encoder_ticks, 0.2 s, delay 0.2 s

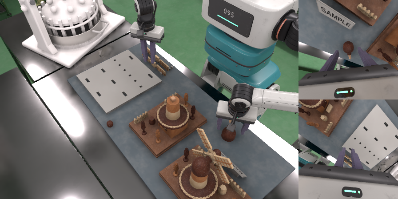R joints 107 52 -99 120 -78 89 39, 379 -199 181, -1 1 -100, 48 -88 -1, 23. L joints 92 63 -102 122 -82 81 -88, 331 235 86, -17 -11 -98, 57 -82 0, 78. Torso joints 359. Base. Camera 910 545 997, -36 -53 -77, -78 62 -6
3265,2634,926,3418,1159,3056,2495,23,3096,2768,892,3441,1112,2968,1046,78,359,0,0,2048

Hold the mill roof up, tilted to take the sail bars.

3265,2634,926,3418,1159,3056,2494,23,3093,2761,861,3442,1093,2939,1050,78,359,0,0,2048
